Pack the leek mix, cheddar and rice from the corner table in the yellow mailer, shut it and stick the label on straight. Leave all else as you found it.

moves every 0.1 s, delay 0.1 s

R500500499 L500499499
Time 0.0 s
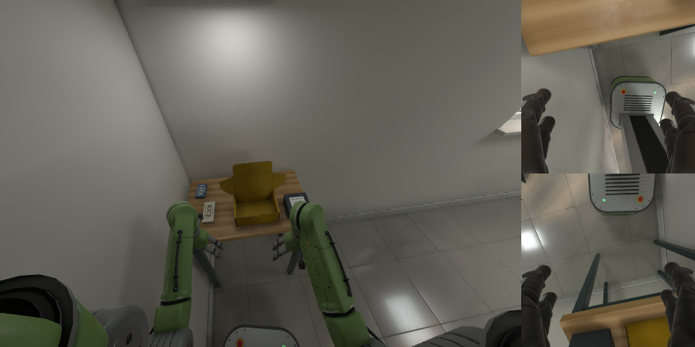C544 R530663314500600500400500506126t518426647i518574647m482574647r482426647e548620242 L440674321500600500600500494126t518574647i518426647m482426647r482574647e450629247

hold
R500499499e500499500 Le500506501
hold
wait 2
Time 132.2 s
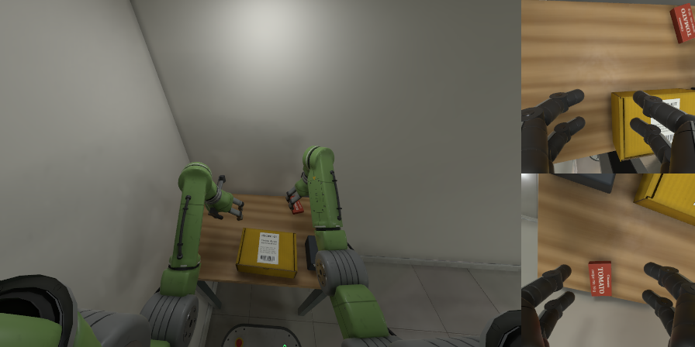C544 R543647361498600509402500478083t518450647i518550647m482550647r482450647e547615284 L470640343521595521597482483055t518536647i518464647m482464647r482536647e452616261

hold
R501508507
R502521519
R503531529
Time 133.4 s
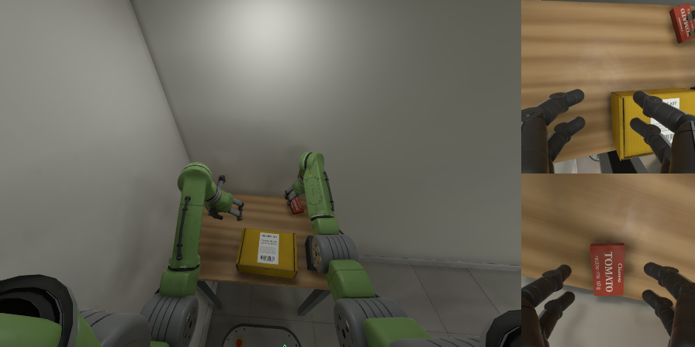C544 R544665379497599510403500478083t518450647i518550647m482550647r482450647e548618296 L470640343521595521597482483055t518536647i518464647m482464647r482536647e452616261

L500500500
hold
hold
R501498498
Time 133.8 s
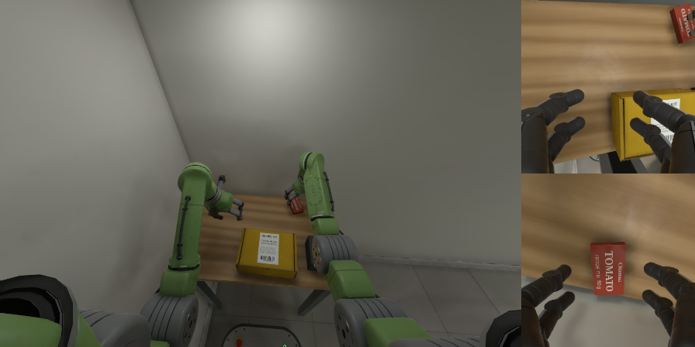C544 R544665379497599511403500478083t518450647i518550647m482550647r482450647e548618296 L470640343521595521597482483055t518536647i518464647m482464647r482536647e452616261

hold
R500499499
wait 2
R500511500t500506500i500496500m500496500r500505500
R499522501
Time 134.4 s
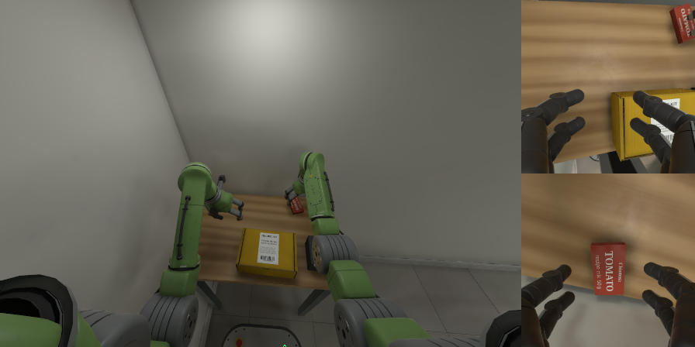C544 R545665379497599511403500478083t518450647i518550647m482550647r482450647e548618296 L470640343521595521597482483055t518536647i518464647m482464647r482536647e452616261

R499526500m500496500r500505500
R500525500500501500500i500496500m500496500r500505500
R500523499i500496500m500495500r500505500
R500518499t500501500i500496500r500505500
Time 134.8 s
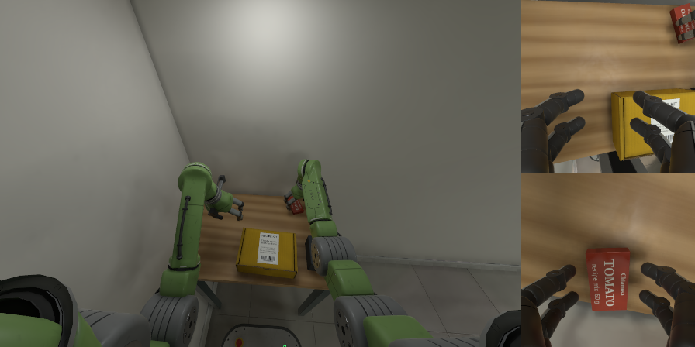C544 R544676379498599510402500478074t518456647i518545647m482546647r482455647e548621296 L470640343521595521597482483055t518536647i518464647m482464647r482536647e452616261

R500510498t500504500i500496500m500495500r500505500
Rt500504500i500495500m500495500r500505500
Rt500505500m500495500r500505500
Rt500505500i500495500m500495500r500505500
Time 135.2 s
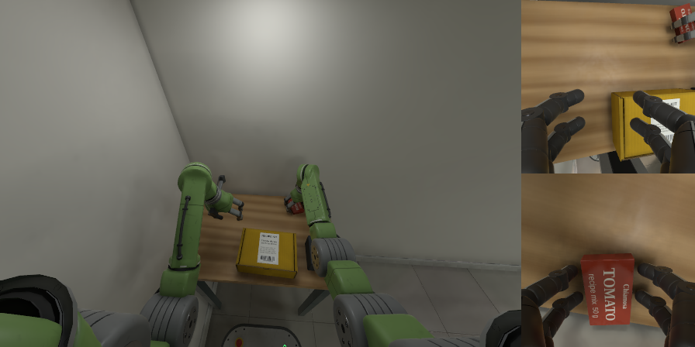C544 R544681379497599510402500478067t518459647i518542647m482540647r482461647e548622296 L470640343521595521597482483055t518536647i518464647m482464647r482536647e452616261

Rt500505500i500495500m500495500r500505500
Rt500505500i500495500m500495500r500505500
Rt500505500i500495500m500495500r500501500
Rt500505500i500495500m500500499
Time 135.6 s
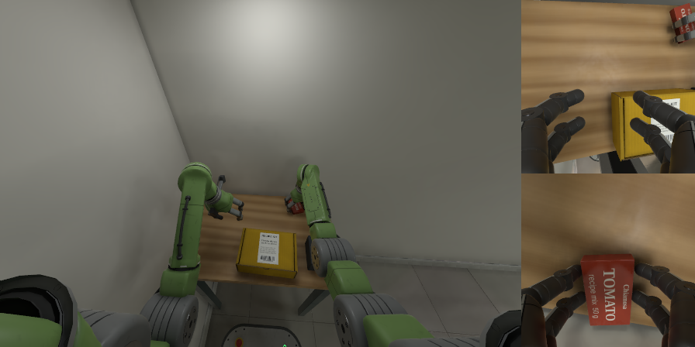C544 R544681379497599510402499478057t518465647i518538647m482536647r482466647e548622296 L470640343521595521597482483055t518536647i518464647m482464647r482536647e452616261

Rt500500499i500495500
Rt500499500i500495500
Rt500508498i500489498m500487498r500512498
Rt500518496i500478495m500476495r500523494
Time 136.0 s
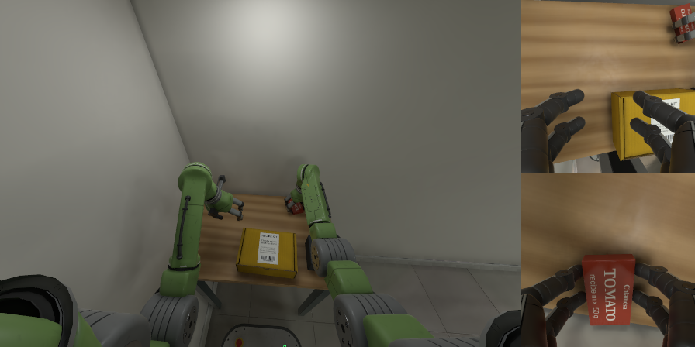C544 R544681379497599510402499478054t518466647i518536647m482536646r482466647e548622296 L470640343521595521597482483055t518536647i518464647m482464647r482536647e452616261

R500499499t500524493i500469491m500468491r500532490
R500489496i500470491
R498478494
R491479494500501499500i500470491r500529490
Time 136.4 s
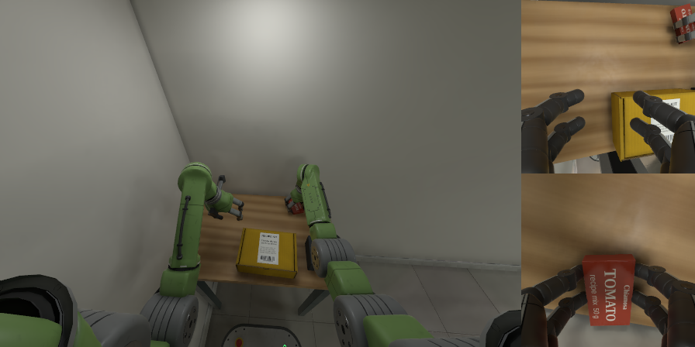C544 R544679378497599510402500479049t518469646i518534646m482534646r482469646e548622295 L470640343521595521597482483055t518536647i518464647m482464647r482536647e452616261

R482488495500503499500
R469494497500505500500
R458498497500507500500
R452500497500508500500
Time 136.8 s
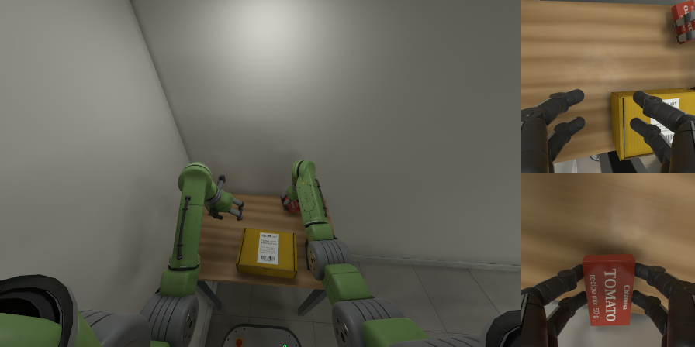C544 R536674377498599510401500483049t518469646i518534646m482534646r482469646e544622294 L470640343521595521597482483055t518536647i518464647m482464647r482536647e451616261

R451499497500508501500
R457500496500507501500
R466502496500506500500
R480509497
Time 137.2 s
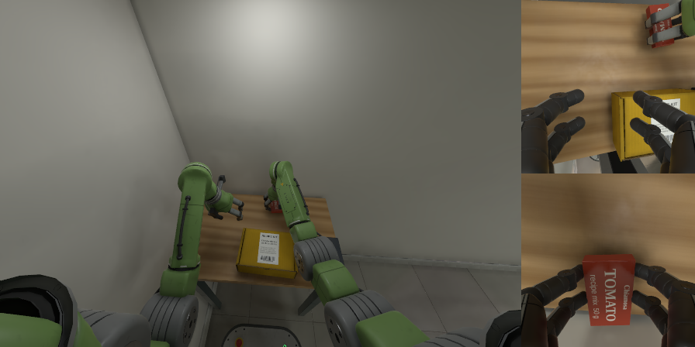C544 R516674376500599510400500495049t518469646i518534646m482534646r482469646e535621295 L470640343521595521597482483055t518536647i518464647m482464647r482536647e452616261

R493513499501501501500
R499515499
R501513499
R501507499
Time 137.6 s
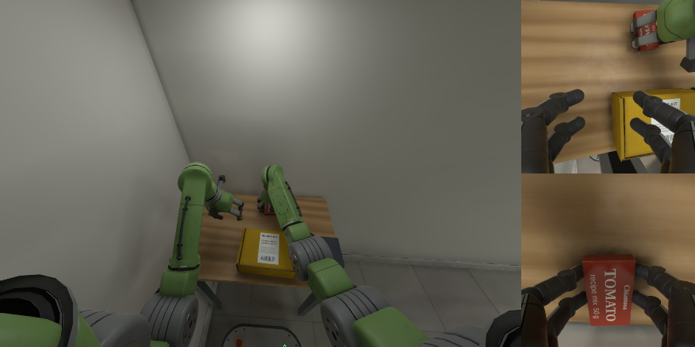C544 R511680375500599510400500498049t518469646i518534646m482534646r482469646e533621295 L470640343521595521597482483055t518536647i518464647m482464647r482536647e452616261

hold
hold
hold
R500499499500500500500
hold
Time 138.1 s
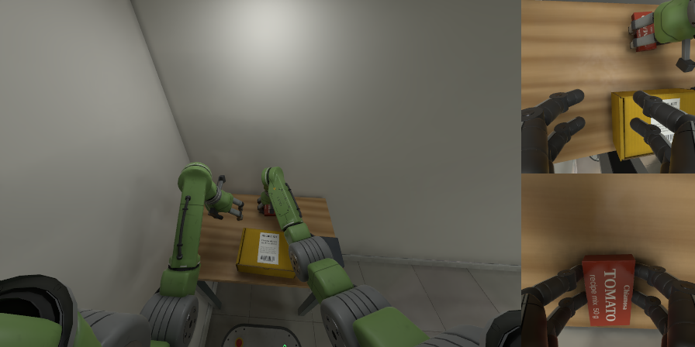C544 R511681376499599511400500498049t518469646i518534646m482534646r482469646e533622295 L470640343521595521597482483055t518536647i518464647m482464647r482536647e452616261

hold
R501499499
Rt500518495i500474493m500474493r500525492
Rt500508498i500489498m500489498r500511498
Rt500499500i500500501m500500501r500499500
Rt500499500i500501500m500501500
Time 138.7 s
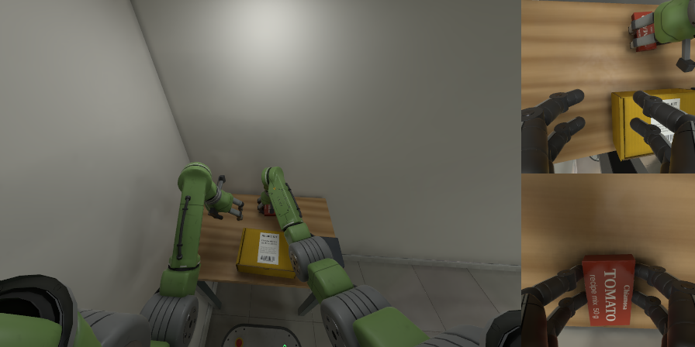C544 R511681376499599510400500498050t518469646i518534646m482534646r482468646e533622295 L470640343521595521597482483055t518536647i518464647m482464647r482536647e452616261

R500500499t500499500i500501500m500501500r500499500
Rt500499500i500502500m500501500r500499500
Rt500496500i500504500m500504500r500496500
Rt500489500i500511500m500510500r500489500
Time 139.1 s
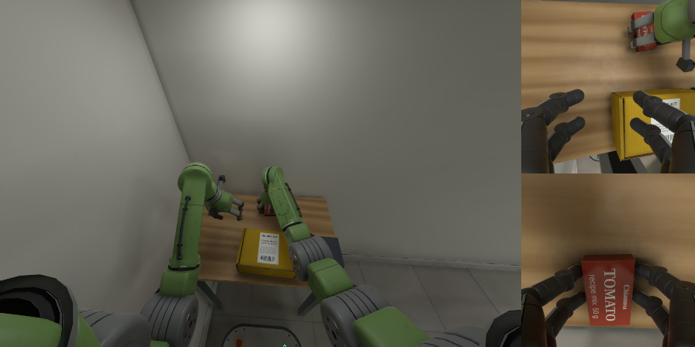C544 R510681376499599510400499498055t518465646i518536647m482537647r482465647e533622295 L470640343521595521597482483055t518536647i518464647m482464647r482536647e452616261

Rt500484500i500519500m500514500r500484500
Rt500488500i500520499m500511500
Ri500517499m500506500r500493500
Ri500509499
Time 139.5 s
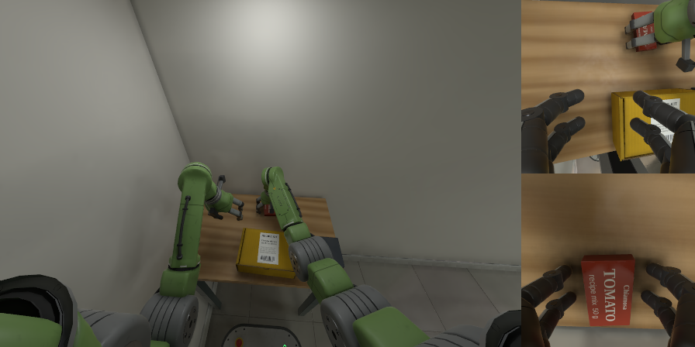C544 R510681376499599510400499498088t518450647i518554646m482550647r482451647e533622295 L470640343521595521597482483055t518536647i518464647m482464647r482536647e452616261

Ri500497500
Ri500492501
Ri500492501
hold
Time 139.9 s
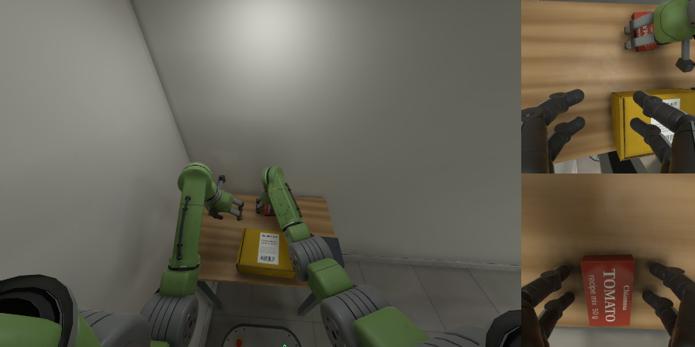C544 R510681376499599510400500498089t518450646i518554646m482550647r482450647e533622295 L470640343521595521597482483055t518536647i518464647m482464647r482536647e452616261

R501499499i500496500
R501490499
R501479498500500499500
R500470498
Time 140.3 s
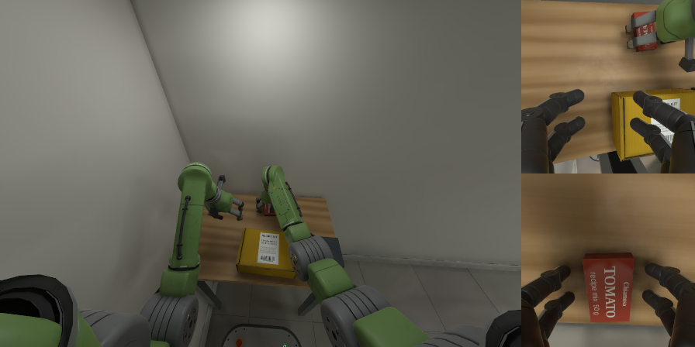C544 R511678376500599511400500498085t518450646i518550647m482550647r482450647e533621295 L470640343521595521597482483055t518536647i518464647m482464647r482536647e452616261

R501466498i500501500
R505468495
R510473492
R520476487
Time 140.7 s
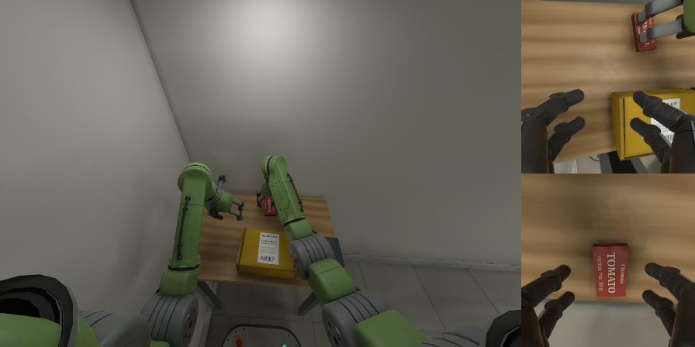C544 R511666375500599511400500498085t518449646i518550647m482550647r482450647e533619295 L470640343521595521597482483055t518536647i518464647m482464647r482536647e452616261

R530476481
R536475477
R537474475
R537474475
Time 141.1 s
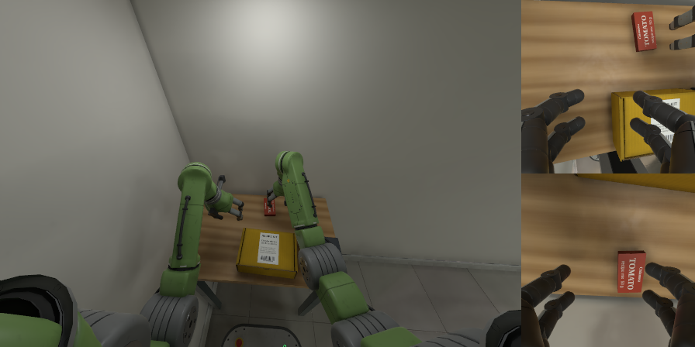C544 R523655368500599511400500498085t518449646i518551647m482550647r482450647e538619289 L470640343522595521597482483055t518536647i518464647m482464647r482536647e452616261

R538475475
R538475475
R536476476
R530479480
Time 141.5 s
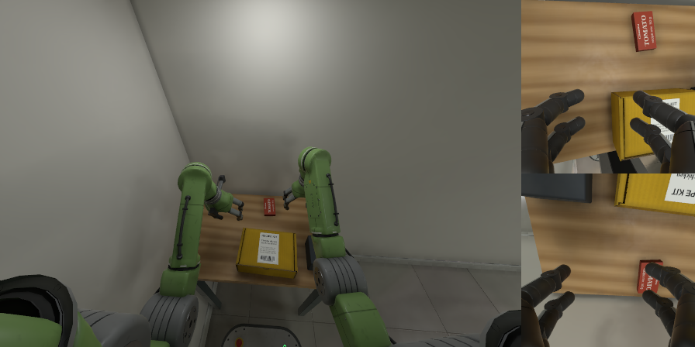C544 R539644357500599512400500498085t518449646i518551647m482550647r482450647e545616281 L470640343522595521597482483055t518536647i518464647m482464647r482536647e452616261

R523485484
R514492491
R505497496
hold
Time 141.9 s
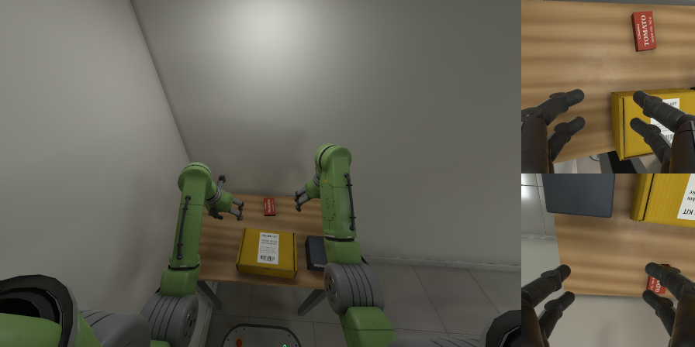C544 R549637351500599511400500498085t518449646i518551647m482550647r482450647e549611276 L470640343521595521597482483055t518536647i518464647m482464647r482536647e451616262

hold
hold
hold
hold
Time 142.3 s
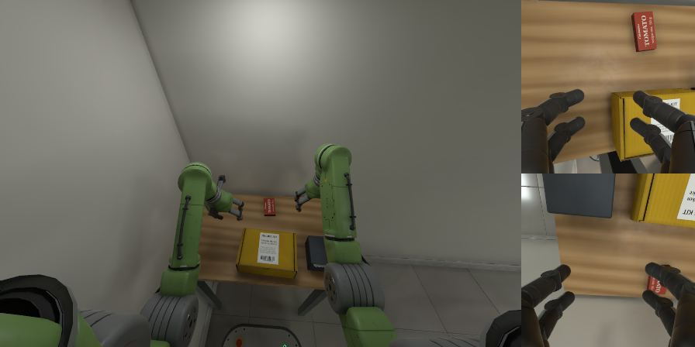C544 R549637351500599510400500498085t518449646i518551647m482550647r482450647e549610275 L470640343521595521597482483055t518536647i518464647m482464647r482536647e452616261

hold
hold
hold
hold
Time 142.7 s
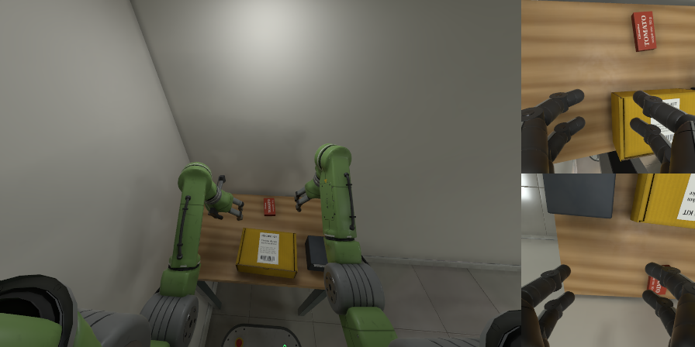C544 R549638351500599510400500498085t518449646i518551647m482550647r482450647e549610275 L470640343521595521597482483055t518536647i518464647m482464647r482536647e452616261

hold
hold
hold
hold
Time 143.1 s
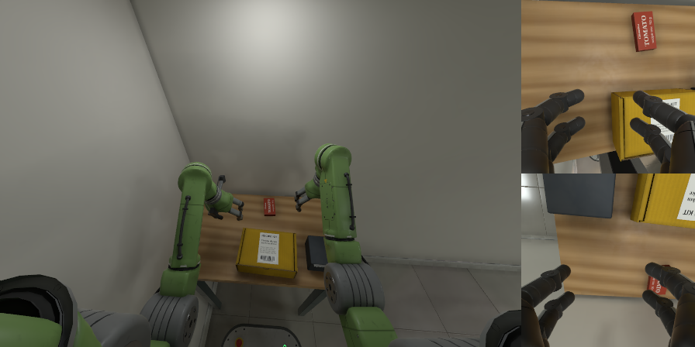C544 R549638351500599510400500498085t518449646i518551647m482550647r482450647e549610275 L470640343521595521597482483055t518536647i518464647m482464647r482536647e452616261

done
